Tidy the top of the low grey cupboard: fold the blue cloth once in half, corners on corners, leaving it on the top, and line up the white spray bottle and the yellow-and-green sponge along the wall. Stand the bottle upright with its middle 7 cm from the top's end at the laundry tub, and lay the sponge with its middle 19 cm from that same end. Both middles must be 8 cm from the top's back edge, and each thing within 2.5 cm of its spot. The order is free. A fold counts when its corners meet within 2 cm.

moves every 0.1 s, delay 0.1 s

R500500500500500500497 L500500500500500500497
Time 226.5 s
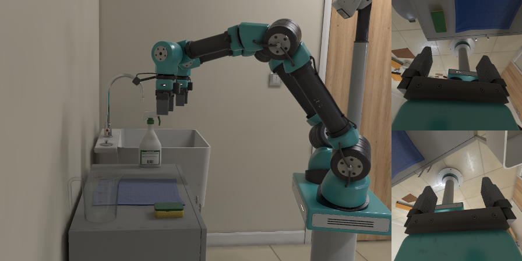C510 R487555739499600500511500599094 L476549614500600500512500599094

R500504497500502500500 L501505500500497500500
R499511491500506500495 L502512500500492500493
R498517486500509500500 L503520501500488500500
R497521483500511500496 L504526501500484500495
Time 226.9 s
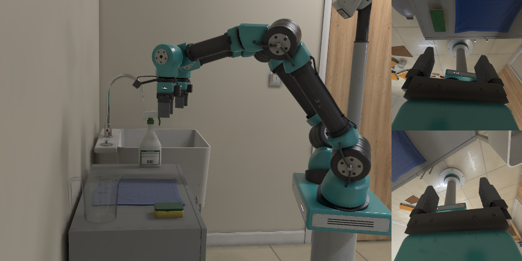C510 R486559736499600500519500598086 L477554614500600500501500600086

R497523481500513500500 L505527501500482500500
R497525479500514500495 L505528501500481500495
R498525479500514500500 L505527502500481500500
R497526478500514500495 L505527502500481500496
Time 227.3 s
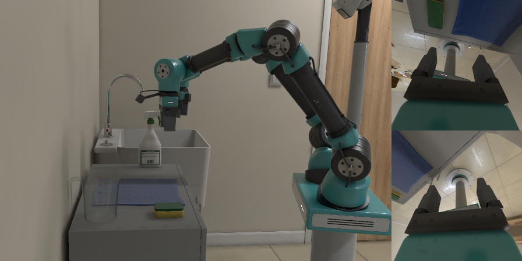C510 R485570727499600501538500592077 L479566615500600500473500596076

R497526478500515500500 L505526501500481500500
R497525479500515500495 L504526501500481500495
R498525480500514500500 L504526501500481500500
R497524480500514500496 L504526501500482500496
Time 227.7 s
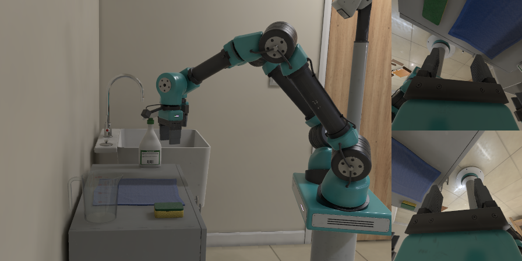C510 R483581718500600501558500581068 L481578615500600500447500585067

R497524480500514500500 L505525501500482500500
R498524480500514500495 L505525502500481500495
R498525480500514500500 L504525501500481500500
R497525480500514500495 L504526501500482500495
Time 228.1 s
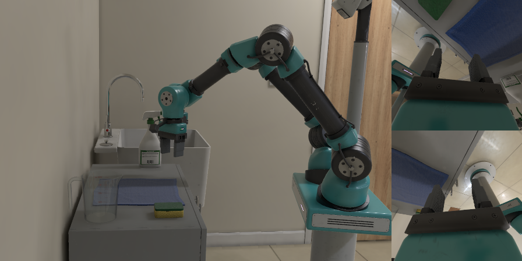C510 R482590710500600501572500569059 L483587616500600500427500569058

R497525479500514500500 L505527501500481500500
R497525479500514500495 L505526501500481501496
R497525479500514500500 L505526501500481501500
R497526479500515500496 L505527502500481500495
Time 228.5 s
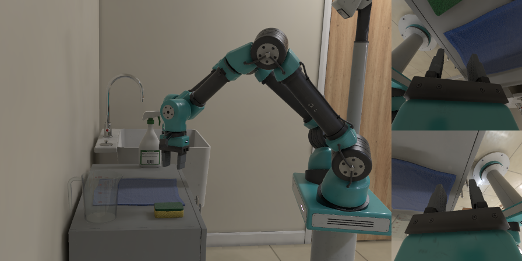C510 R480603700500600501587499550049 L485601616500600500409500542049

R498525480500515500500 L504527502500482500500
R498527480500514500497 L505528501500482500496
R498527482500513500500 L505528501500481500500
R498527485500514501500 L504529501501481500500
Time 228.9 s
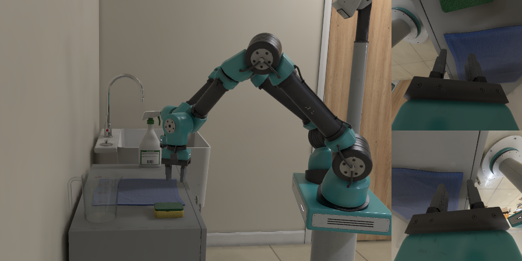C510 R479614691501600501595499530042 L487613617500600500401500515040

R498527490500513501500 L503528501501482500500
R499527493499511500500 L502527500500483500500
R500525497499507500500 L500526500500487500500
R500522499500504500500 L500525500500493500500
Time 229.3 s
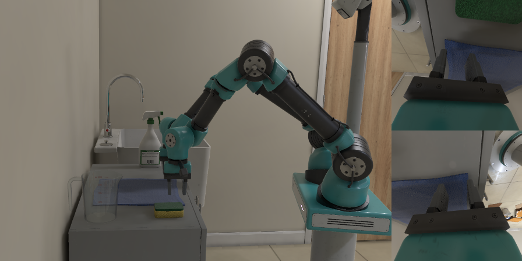C510 R478626688500600500599500514042 L488625617500600500400500490040

R500515500 L500519500500497500500
L500508500
R500500500500500500497
L500500500
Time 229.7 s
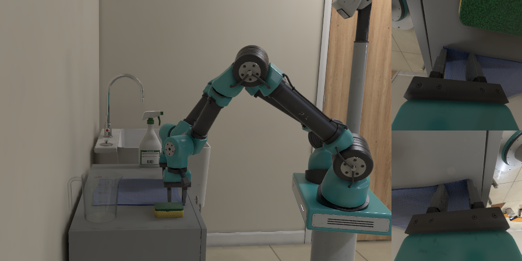C510 R478630688500600500599500512040 L488630617500600500401500488040

hold
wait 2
R500501500 L500501500
R500502500 L500502500
R500502500500500500503 L500503500
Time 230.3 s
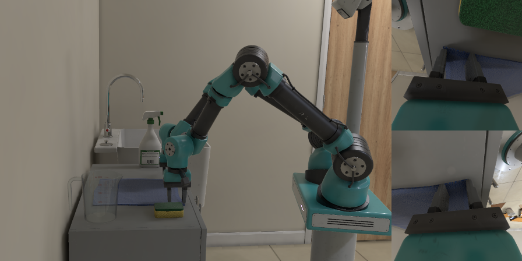C510 R478630688500600500599500512039 L488630617500600500401500488040

R501502500 L500503500
L500502500
R500502500500500500497 L500502500
R500503500 L500503500
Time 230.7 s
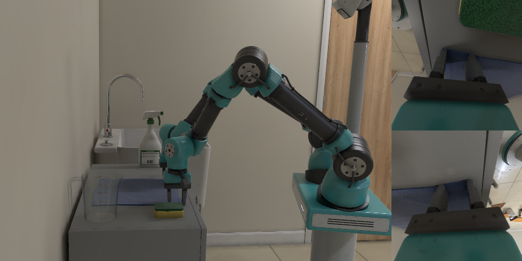C510 R478630688500600500599500512041 L488631617500600500401500488040

hold
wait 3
R501502500500500500492 L501503500500500500490
R501503500
R501503500500500499490 L501502500500500500490
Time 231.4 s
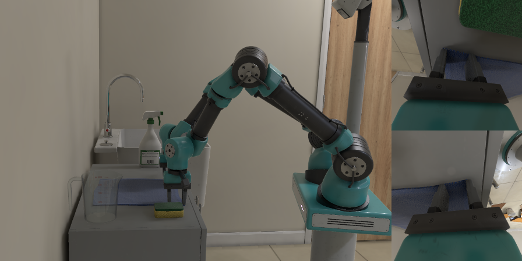C510 R478630688499600500599501512033 L488631617500600500401500488035

R502503500500500499490 L502502500500500500490
R503503501500500500490 L502503500500500500490
R503502501500500500490 L502503500500500500490
R502503501500500499491 L502502501500500500490
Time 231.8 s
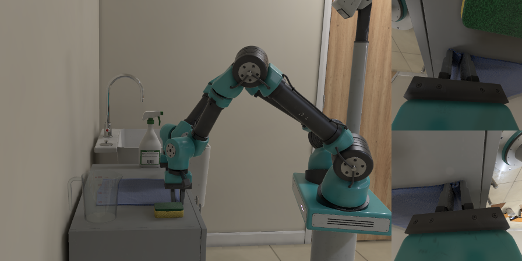C510 R479630688500600500599500512017 L488631617500600500401500488020

R502503500500500499494 L502503501500500500494
R502503500500500500495 L502503500500500499494
R502503500 L502502500
R503503501 L503503500
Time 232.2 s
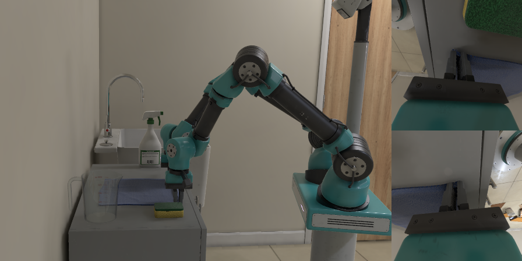C510 R480630688500600500599501512008 L489631617500600500401500488007

hold
R503503501 L503503500
hold
hold
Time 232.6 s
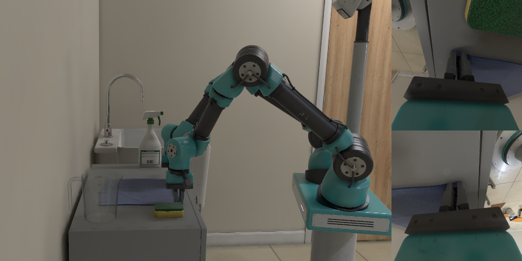C510 R480630688499600500599501512008 L490631617500600500401500488007

R500501500 L500501500
R496494499 L496493500
R490484498 L491483499500500500500
R484473497500500501500 L484473498499500502500
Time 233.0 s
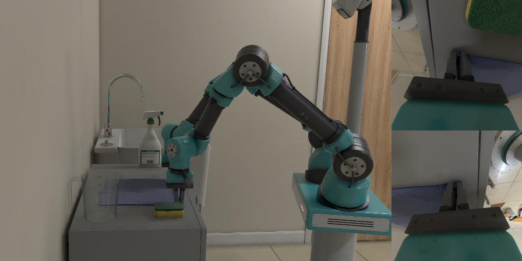C510 R479628688500600500599500512007 L489629617500600500401500488007

R478466496500500503500 L478467497499500503500
R474463496500500505500 L474463496499500504500
R471462496500500505500 L472462496499500505500
R469461495499500505500 L469460495499500506500
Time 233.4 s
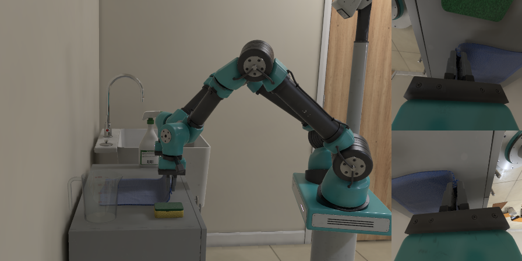C510 R469613686495600500599505512007 L479614616495600499401495488007

R467464494499499506500 L467464494499500506500
R461475493499499507500 L461475494499500507500
R457489493499500508500 L457489494499500508500
R459509494499500509500 L458508493498500508500
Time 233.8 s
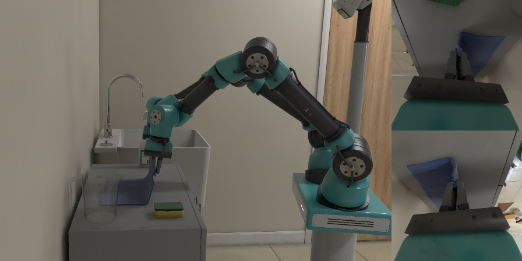C510 R456600684487599499598513513007 L465601614486599498402486488007

R463523494499500509500 L462523494498500508500
R467534495499500507500 L467534495499500507500
R471537495499500506500 L471536496499500507500
R474537496499500506500 L474536496499500506500
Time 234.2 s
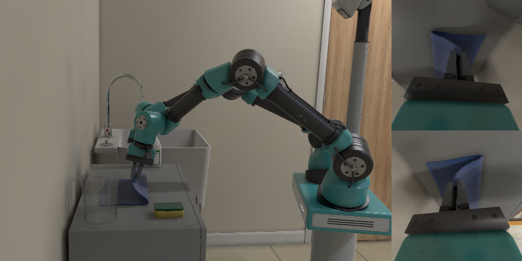C510 R438610682475597497596525513007 L447611612475597496404474488007

R475535496499500506500 L476534496499500506500
R480528497499500505500 L481527496500500505500
R486520498500500504500 L486520498500500504500
R493510499 L493511500
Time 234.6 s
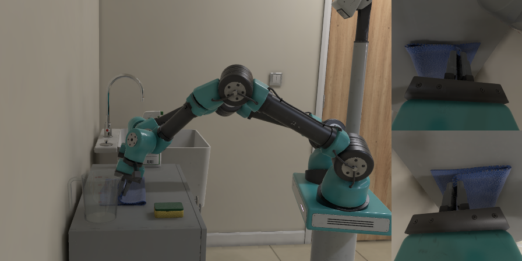C510 R428623681468595496594533512007 L438624611467594496406467488007

hold
hold
hold
R498501500499501500500 L497501499
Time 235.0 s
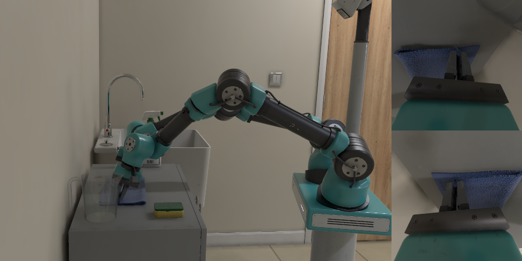C510 R427624680466594497593534513007 L437626611466594495407466488007

R495502500498501500509 L495503498500501500509
R494502500 L494503498
R493501499500500500518 L493500499500500500525
R490499499 L491499499
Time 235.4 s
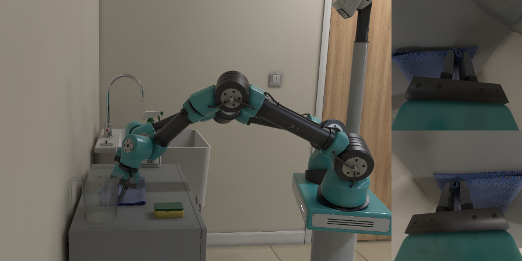C510 R425625680466594495593534511025 L434626610466594496407466489024

R488499498500500501519 L489499499500500500519
R485497497499500504500 L485497498
R483495497499500508500 L482495497
R482493497499500510500 L481493497
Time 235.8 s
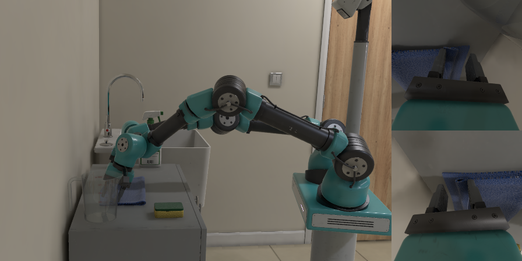C510 R419624680461592495591539511044 L428625609466594496407466489043

R482490498499500511500 L482489497
R486485498499500509500 L488483498
R493477499499499506500 L495478500
R504471499502494502500 L504470502499505499500
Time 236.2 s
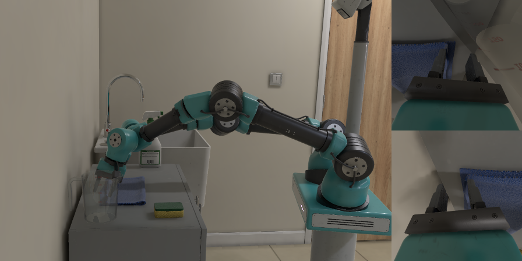C510 R413617679450586493585551511044 L422618609466594496407466489043

R514468501505489500505 L515465505499510498506
R522469504506485499500 L525462507498513497500
R528474509506483498513 L533464507498514497513
R535483515507483498500 L539468507498515497500
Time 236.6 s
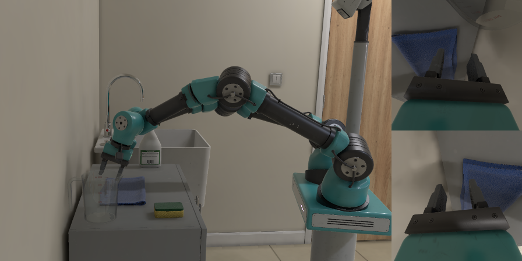C510 R420606680452587491582549529054 L430604611469595498405469504054

R540492520508483498511 L544471508498515497511
R542498523507483498500 L547474508498515496500
R542499524507483498511 L547475507498515496511
R542500525507483498500 L546475507498515496500
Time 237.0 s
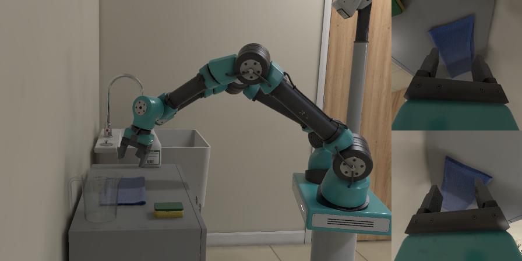C510 R440602689457590489571541557078 L452591614473596502408474529078

R541500525507482498509 L547476504498515496509
R539500526507483497500 L547477499498516496500
R539499528507483497505 L547479493497516496505
R538499531508483498500 L547481486497517496500
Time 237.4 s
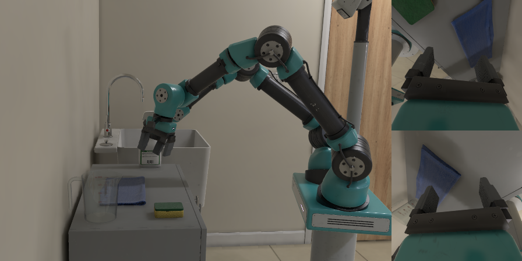C510 R458602701463592488554532578092 L472580613479598504416480551092

R536499532508483498500 L545483479498517496500
R534500534507483498500 L543486472498516496500
R532500534507483498500 L539490467498516496500
R531500537507483498500 L537492462497516496500
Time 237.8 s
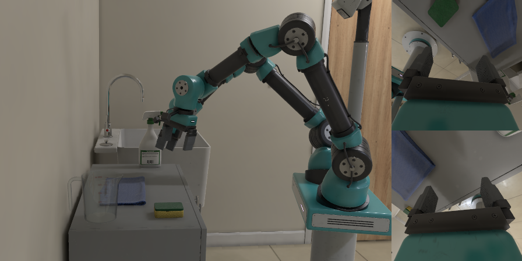C510 R473602715468594490532521593092 L491574601485599505431486571092

R529499537507483498500 L534493460498515497500
R529499539507483498500 L534494459498515497500
R529499539508483498500 L534494458497515496500
R528500539508483498500 L533494459497514496500
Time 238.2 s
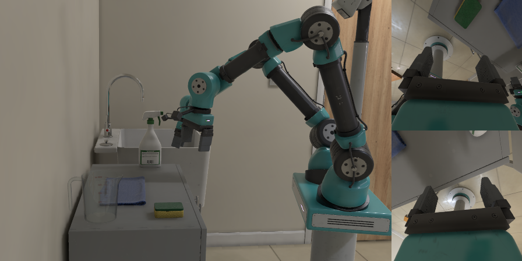C510 R485601729472596492510511599092 L504572585490599505447490584092

R526500536507484498500 L533494459498514496500
R522499530505487499500 L533494459498515497500
R516499522504491499500 L534494459497515497500
R508500511 L532494460497514497500
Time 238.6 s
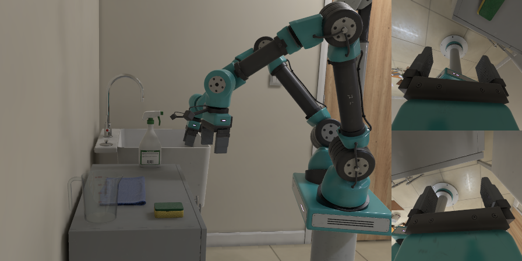C510 R497601744476597496487501599092 L520569564496600503469496595092

R502500503501499500500 L531494462497513497500
R500500500 L525495468498511497500
L517497478499508498500
L508499489499504499500
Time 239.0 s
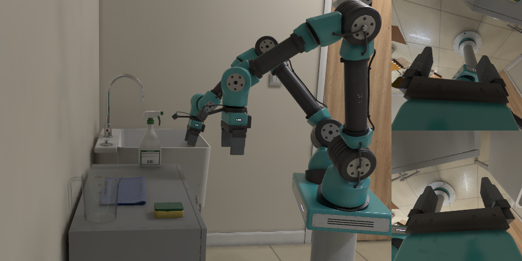C510 R497601745476597496486500599092 L530567551499600501485499599092

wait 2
L500500500
hold
R499501500
R498502499499499501500
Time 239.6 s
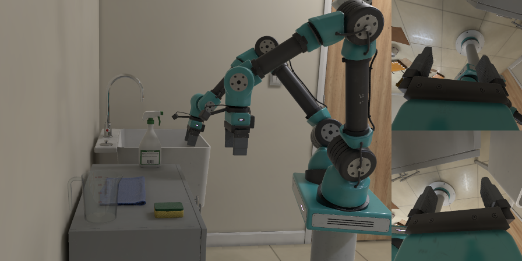C510 R497601745476597497486500599092 L531566550500600500486500599092

R495504497498499503500
R492505496496499506500
R490507495495498508500
R488508495495497510500
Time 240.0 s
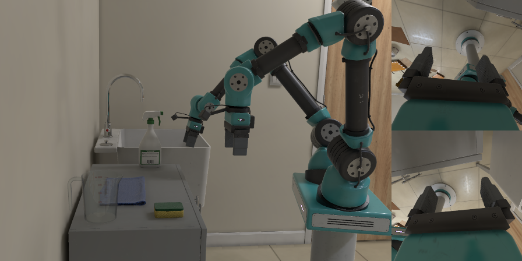C510 R495603744470595492484503599092 L531566550500600500486500599092

R486508494495497511500
R484508494494498513500
R483508494494498515500
R483506496494499516500
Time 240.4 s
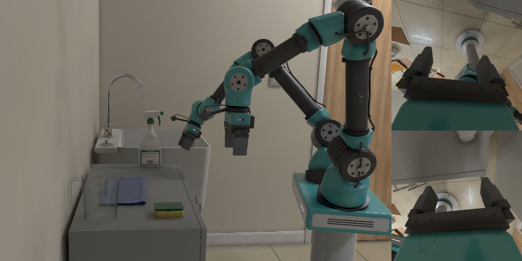C510 R489606741456589485480507598092 L531566550500600500486500599092

R483504497494499517500
R484503500495500518500
R485502502496501518500
R487500503496501518500
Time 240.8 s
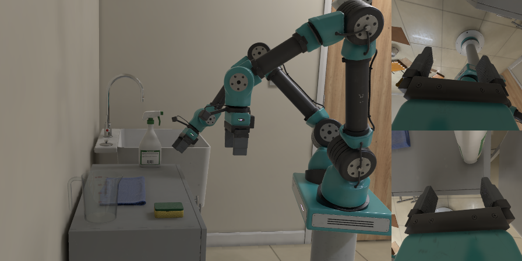C510 R481608741434571477476509597092 L531566550500600500486500599092

R488499505497502518500
R490497507498503517500
R492496508499503516500
R495496509500503515500
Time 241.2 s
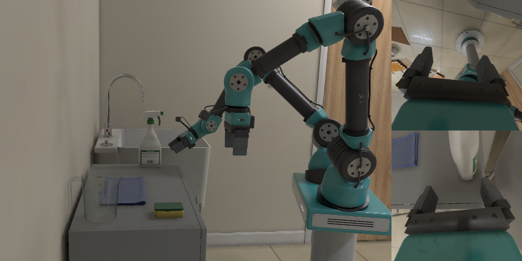C510 R476608743417551477477506597092 L531566550500600500486500599092

R496496509500504514500
R497496508500504512500
R498497508500503509500
R499498507500502507500
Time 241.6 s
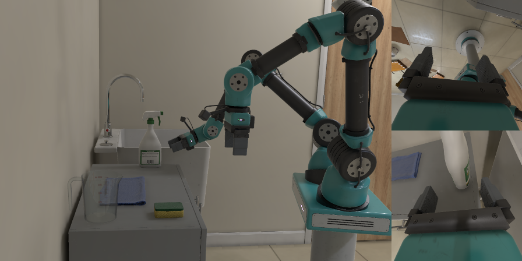C510 R474606746408535481481502598092 L531566550500600500486500599092

R500498505501502505500
R500499502501501503500
R500499500
hold
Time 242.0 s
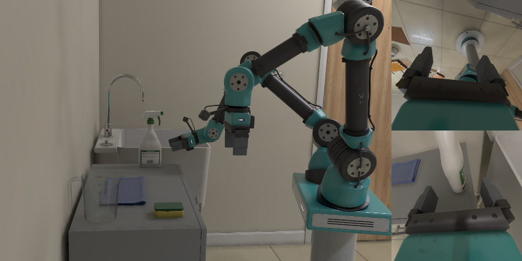C510 R474605748405528484483500599092 L531566550500600500486500599092

hold
hold
R491501498
R480502496
R470503494
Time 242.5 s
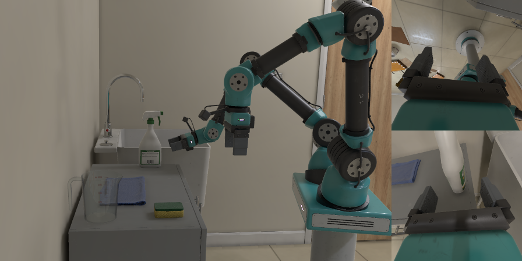C510 R473605748405528484483500599092 L531566550500600500486500599092

R465503493499501501500
R463503493
R465503493500500500494
R473502495
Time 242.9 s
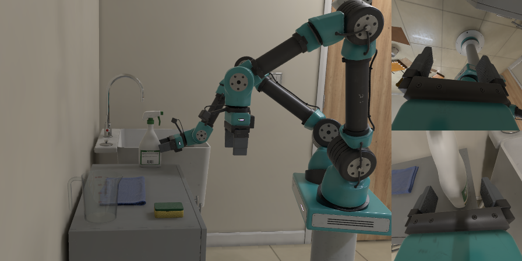C510 R456607745405527484484500599092 L531566550500600500486500599092

R482501497500500500494
R491500499500501500494
hold
hold
